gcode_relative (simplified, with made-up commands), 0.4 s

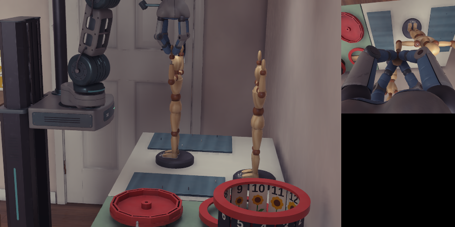R 450 -278 414, 0 0 -100, 76 66 0, 11, tips 0 -17 156, 15 0 157, 0 13 157, -15 0 157. Base. Camera 620 -1902 631, -10 96 -25, 99 11 1

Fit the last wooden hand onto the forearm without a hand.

G91 G1 X-1.1 Y0.6 Z-9.1 A0.0 B0.0 C0.0 S0.0
M100 (middle) 1.0 -0.7 0.3
